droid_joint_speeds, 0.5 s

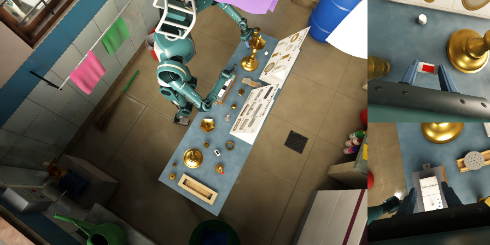R joints 49 21 -78 93 -129 56 0, 435 55 845, 19 49 -85, 93 -36 0, 56. L joints 74 56 -112 69 -70 23 -26, 569 387 828, 47 -23 -85, -45 -90 -1, 44. Torso joints 468. Base. Camera 323 -883 2437, -11 29 -95, 98 17 -6

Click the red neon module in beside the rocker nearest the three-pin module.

[-0.08, 0.17, 0.11, 0.22, -0.26, 0.12, 0.47, 0.45, 0.18, 0.17, 0.03, 0.30, -0.08, 0.19, -0.11, 0.65, 0.000, 0.000, 0.000, 0.000]
